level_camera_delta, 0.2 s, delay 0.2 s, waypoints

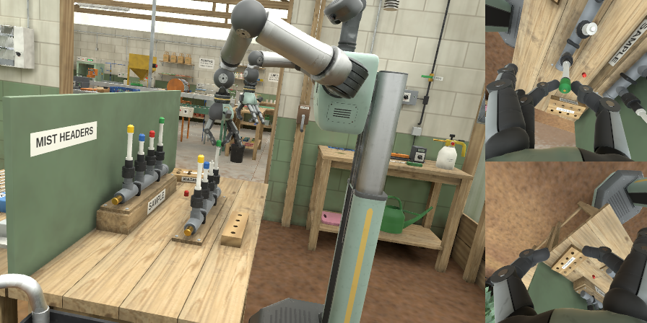R 38 200 1799, -1 100 0, 69 0 -72, 47, tips 0 -33 129, 23 103 129, 0 31 130, -23 103 129. L -63 234 1303, 1 100 2, -96 2 -29, 16, tips 0 16 143, 23 -80 144, 0 -18 146, -23 -78 145. Base. Camera 483, 3 22 97, 99 -12 0

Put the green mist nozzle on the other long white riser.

R500500500501500501499t500500500i500500500m500500500r500500500 L500550500500501500529t500517501i500485492m500486500r500485491 B500501500
